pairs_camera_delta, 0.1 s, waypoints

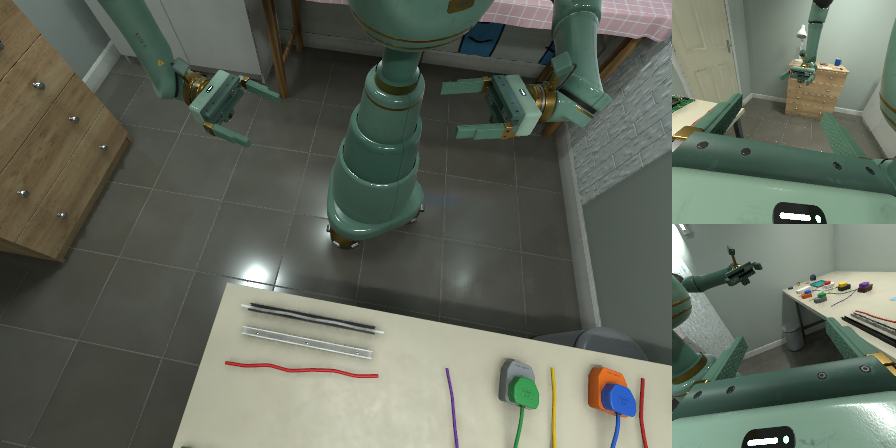R -153 -211 623, 90 42 -9, -43 84 -34, 110. L 209 -203 547, -100 5 4, -2 -84 55, 110. Camera 1515, 1 -41 -91

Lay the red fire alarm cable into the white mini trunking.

R: position x=+0 y=+0 z=+0 rotation rx=-0.1 ry=+0.1 rz=-0.2 | L: position x=-1 y=+16 z=+36 rotation rx=+0.1 ry=-0.1 rz=+0.0
